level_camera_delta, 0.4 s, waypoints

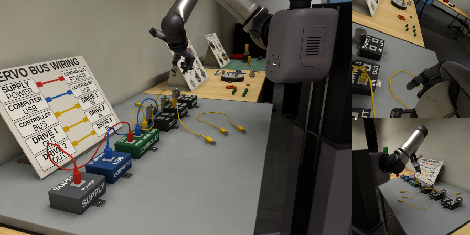R 10 181 1068, -23 94 25, 73 0 68, 21, tips 12 16 104, 13 63 105, 5 37 62, -8 34 55. Base. Camera 1209, 0 31 95, 100 0 0

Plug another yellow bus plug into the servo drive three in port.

R417508637518499516501t500500500i500500500m500500500r500500500 B500500500
